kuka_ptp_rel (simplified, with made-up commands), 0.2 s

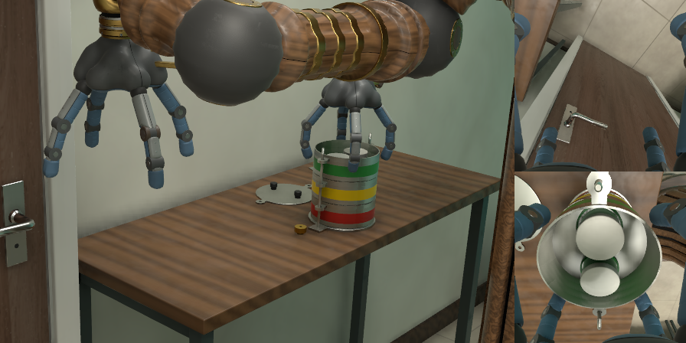R joints 58 93 -104 136 81 -78 -54, 475 -215 162, 0 0 -100, -68 74 0, 152, tips 0 -86 179, 86 0 179, 0 86 179, -86 0 179. L joints 100 93 -79 132 100 -96 16, 414 501 322, 0 0 -100, -96 29 0, 195, tips 0 110 179, 110 0 179, 0 -110 179, -110 0 179. Torso joints 406. Camera -506 1327 711, 59 -74 -32, -77 -63 4

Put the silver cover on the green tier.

R: PTP_REL {A1 0.48, A2 1.34, A3 2.80, A4 0.43, A5 2.92, A6 -0.98, A7 -0.45}
R: GRIP(137.8)
R: SET_thumb({thumb_x 0.0, thumb_y 11.7, thumb_z 0.0})
R: SET_index({index_x -8.5, index_y 0.0, index_z 0.1})
R: SET_middle({middle_x 0.0, middle_y -7.0, middle_z 0.0})
R: SET_ring({ring_x 8.0, ring_y 0.0, ring_z 0.1})
